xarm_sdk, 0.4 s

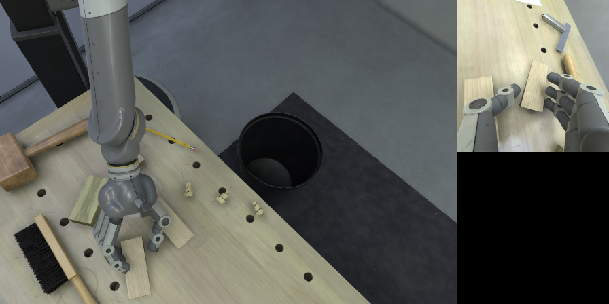R 34 -766 893, -13 -66 -74, -95 -13 28, 49, tips 0 -37 176, 30 36 178, 0 36 178, -30 36 178. Camera 118 -961 1664, 21 41 -89, 94 -32 7
arm.set_servo_cartesian([34.0, -765.7, 893.4, 159.1, -37.5, -69.4])
arm.set_gripper_position(276)
arm.move_thumb(0.0, -37.1, 175.6)
arm.move_index(30.3, 35.7, 178.1)
arm.move_middle(0.0, 35.7, 178.1)
arm.move_ring(-30.3, 35.5, 178.2)

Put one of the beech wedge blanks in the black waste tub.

arm.set_servo_cartesian([31.9, -765.6, 890.2, 158.8, -37.2, -69.4])
arm.set_gripper_position(132)
arm.move_thumb(0.0, -19.4, 171.9)
arm.move_index(30.3, 23.1, 176.2)
arm.move_middle(0.0, 23.1, 176.2)
arm.move_ring(-30.3, 22.5, 176.3)
